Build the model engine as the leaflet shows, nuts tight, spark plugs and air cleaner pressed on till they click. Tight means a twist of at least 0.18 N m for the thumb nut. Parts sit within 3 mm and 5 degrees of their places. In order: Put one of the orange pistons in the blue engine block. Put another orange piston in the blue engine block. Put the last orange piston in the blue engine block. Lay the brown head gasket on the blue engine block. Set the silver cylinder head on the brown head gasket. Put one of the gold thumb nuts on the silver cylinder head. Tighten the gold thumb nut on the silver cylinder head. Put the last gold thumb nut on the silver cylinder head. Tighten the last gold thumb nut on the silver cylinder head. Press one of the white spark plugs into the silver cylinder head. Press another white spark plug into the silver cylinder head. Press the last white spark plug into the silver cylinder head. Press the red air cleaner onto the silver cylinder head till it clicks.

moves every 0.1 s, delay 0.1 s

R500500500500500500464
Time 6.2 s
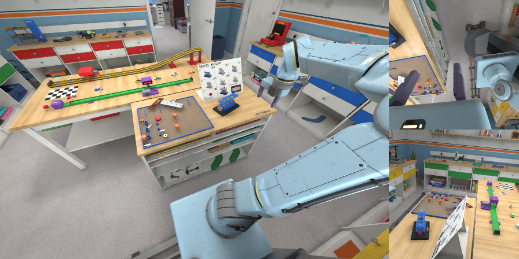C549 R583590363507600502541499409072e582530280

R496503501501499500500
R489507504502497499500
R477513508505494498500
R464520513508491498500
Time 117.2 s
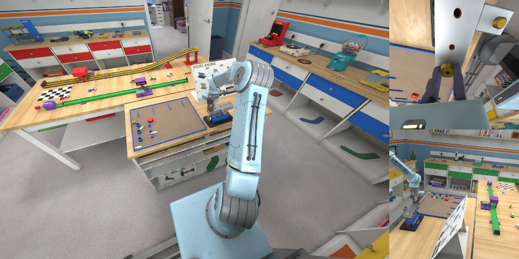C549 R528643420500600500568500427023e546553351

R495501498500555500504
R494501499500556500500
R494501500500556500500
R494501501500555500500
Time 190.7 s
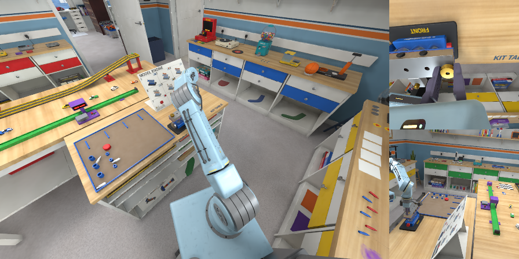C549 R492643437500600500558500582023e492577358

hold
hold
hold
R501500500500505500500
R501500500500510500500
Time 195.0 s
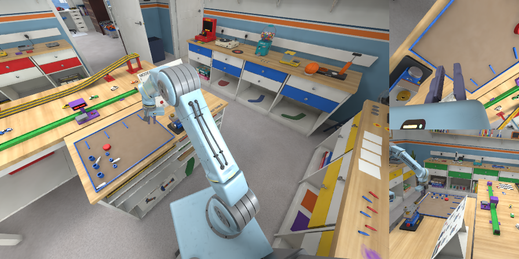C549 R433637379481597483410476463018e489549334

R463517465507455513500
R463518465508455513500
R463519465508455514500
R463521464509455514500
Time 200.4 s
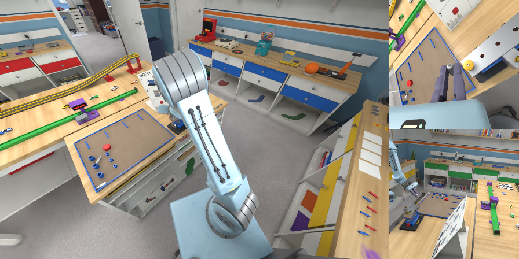C549 R463627404456557569590525537011e493536316

R535491529521496493500
R524505520515498495500
R512519511508499497500
R505527504
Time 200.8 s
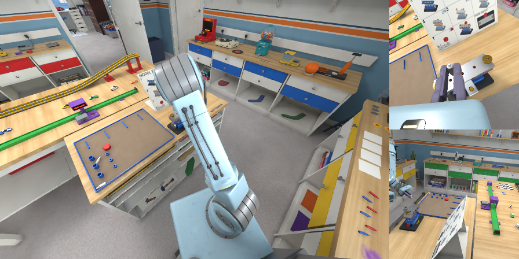C549 R477622416456539581588504546011e491541324

R501524501501500500500
R500515500
R500507499
hold
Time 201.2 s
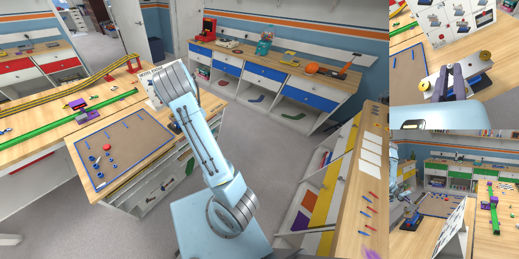C549 R479632418456536582588500547011e487548330

hold
R499501500
R498502502
R497504505
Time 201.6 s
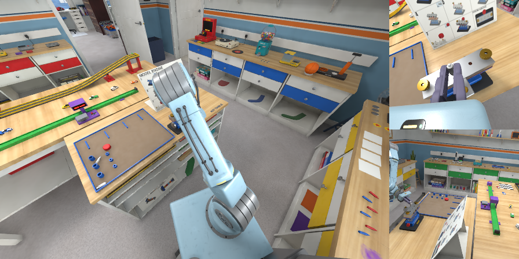C549 R479633418456536582588500547011e487548331

R497507507499500500500
R497509507
R498508504
R500507502
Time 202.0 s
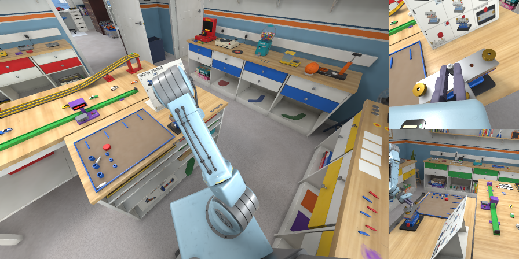C549 R478636420456537582588500547011e485551333

R500507501
R500507500
R500507500
R500507500
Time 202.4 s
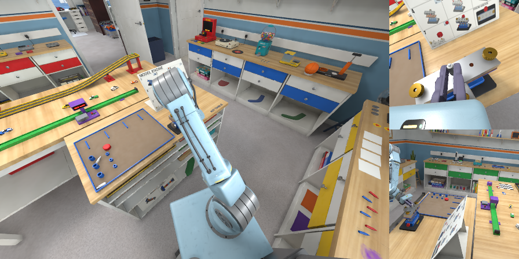C549 R478638421456536582588500547011e485553335

hold
hold
R499507499
R499510499
R499513499
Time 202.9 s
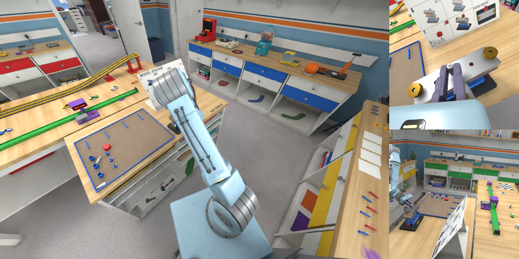C548 R478638421456535582588500547011e484554336

R499516500
R499518500
R499517499
hold
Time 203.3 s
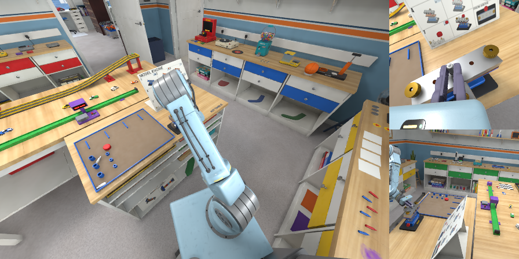C548 R478640421456534583588500547011e484555337

hold
R499511499
R500506499
R500502499
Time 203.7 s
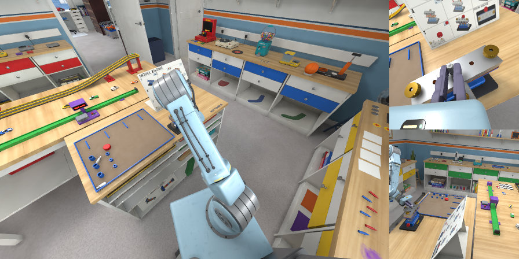C548 R478640421456533583588500547011e484555337

R500499499
hold
hold
R500500500500500500500
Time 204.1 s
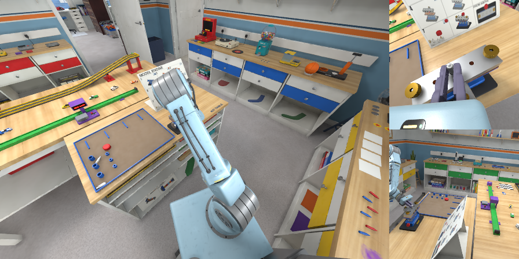C549 R478639421456536582588500547011e484554335

hold
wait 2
R500500500500500500510
hold
hold
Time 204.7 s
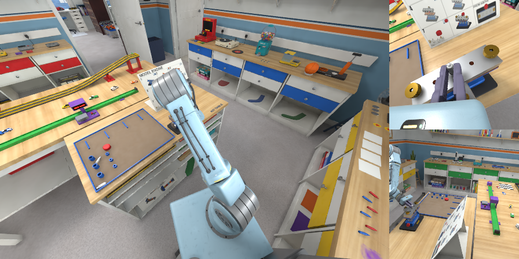C549 R478640421456536582588500547014e484554336

hold
hold
R500499499
R501498499
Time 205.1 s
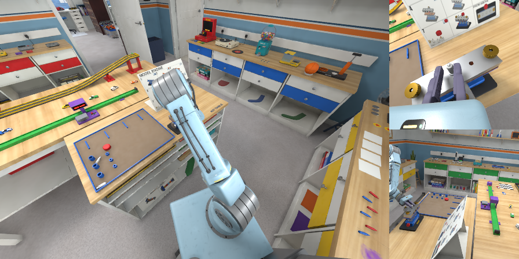C549 R478640421456536582588500547021e484554336

R501498500
R501499500499500500500
hold
hold
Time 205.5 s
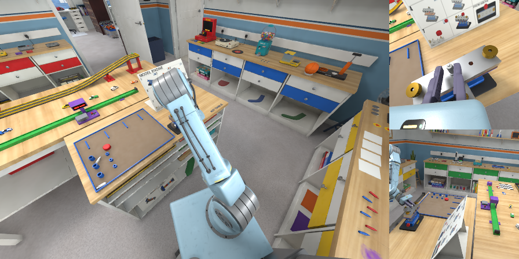C549 R478639421456537582588500547021e484554335

hold
hold
R500496500
R500491500
R500481500
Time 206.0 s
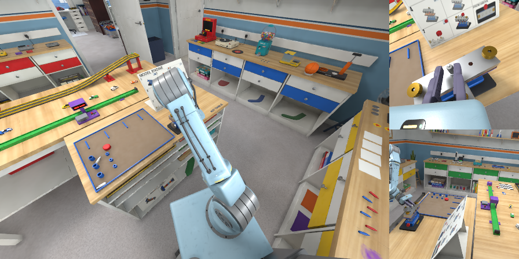C549 R478638421456537582588501547021e485553335

R500473501
R500467500
R500466500
R500472500
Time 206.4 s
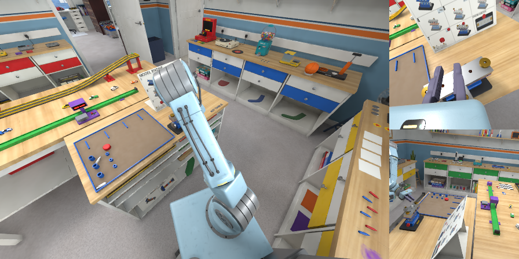C549 R478626421456537582588501547021e488546329

R500482500
R500492500
hold
hold
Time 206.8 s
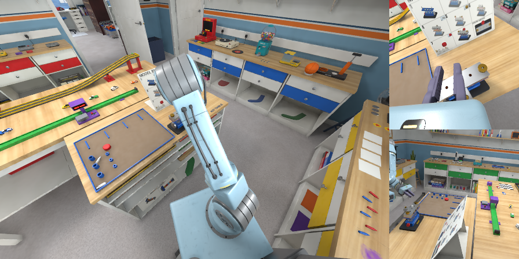C549 R478619421456537582588501547021e491541324

hold
hold
hold
R500501501
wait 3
B499501504
B498505515
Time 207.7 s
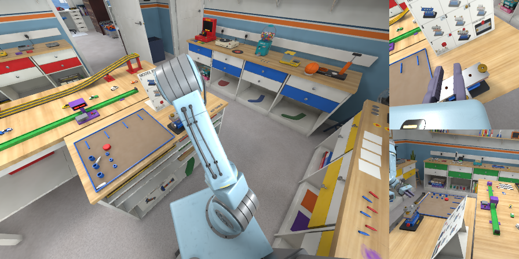C549 R478619421456537582588501547021e491541325

B496511531
B493517546
B491521558
B491524565
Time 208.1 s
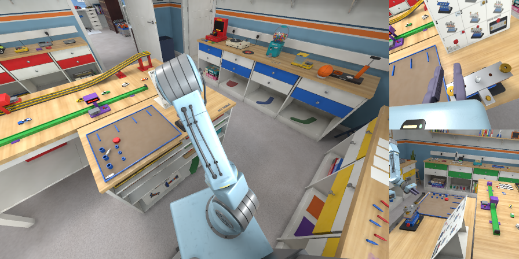C549 R478619421456537582588501547021e491541324

B493526568
R500500500 B494526567
B495523561
B498519551
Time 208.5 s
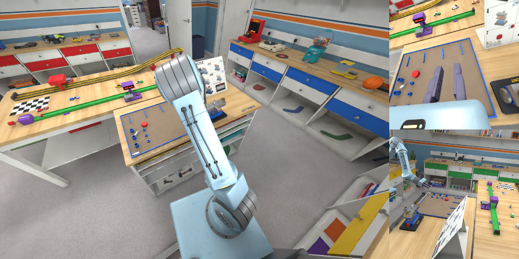C549 R478619421456537582588501547021e491541324

B499514538
B499508522
hold
hold
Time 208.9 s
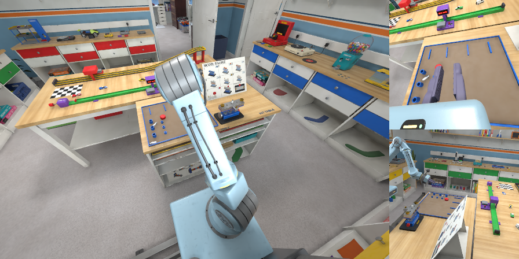C548 R478619421456537582588500547021e491541325

hold
hold
hold
R497499500496503504497
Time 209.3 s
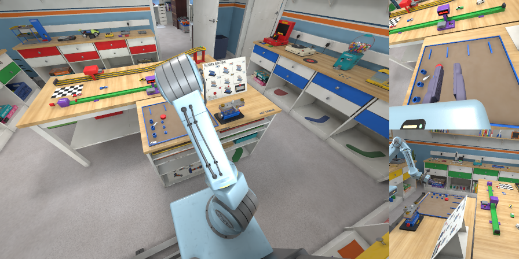C549 R478619421456537582588501547021e491541324

R494499499492506509500
R489498499486511515500
R485498499481516521500
R481499497478521526500
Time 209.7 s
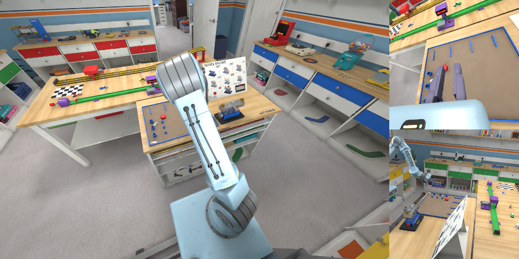C549 R476619421459542581591517538018e493539323

R480501497477523527500
R480503497477525527500
R480506497478526526500
R479508497479528526500
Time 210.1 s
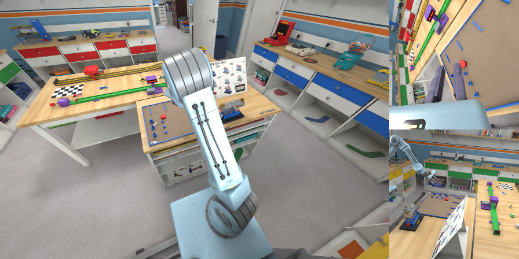C549 R467619420467554577580559493018e496537321

R480510497480529525500
R480512497482531525500
R480513497483532523500
R479514497484533523500
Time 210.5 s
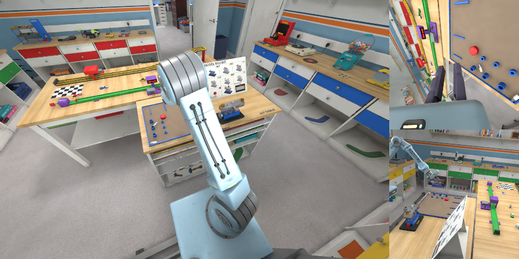C549 R459623418476566571539574445018e492539322

R480515497485534522500
R480516497487535521500
R479517497488536519500
R480518497489536518500
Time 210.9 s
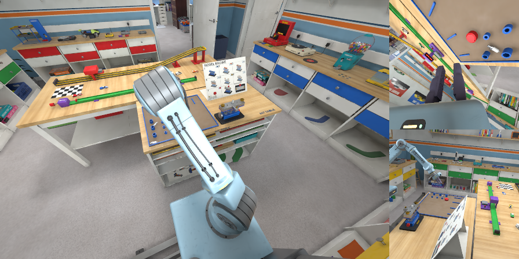C549 R449630417487576564479560423018e477547319

R481520497490537518500
R481522497492539517500
R480523497493540516500e461546493
R480524497495540515500
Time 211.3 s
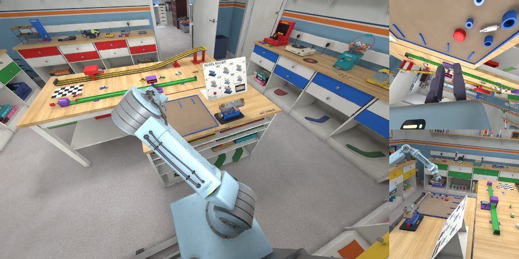C549 R441639416499584555425536444018e459563316

R480526497496541514500
R481529497497542513500
R481531497498542512500
R482532497500540510500
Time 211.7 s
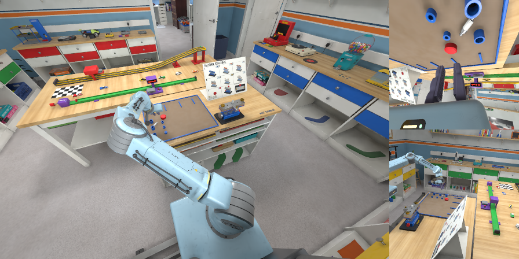C549 R432650414512588545401514498018e446584315

R484530497501536508500
R488523498501527506500
R493515499501517504500
R497507499500509502500
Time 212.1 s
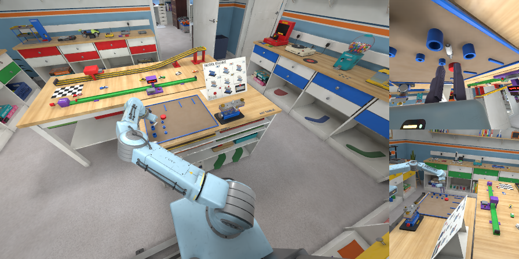C549 R425662413522590537412502548018e443603319

R499502500500503501500
hold
R500500500
hold
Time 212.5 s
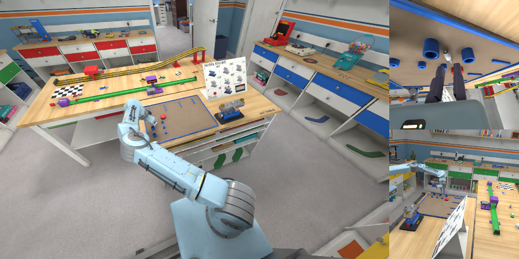C549 R424664413523591535416500555018e443605321

R501501500
R502503500
R502506499
R502510499500499500500
R501513500e498510500
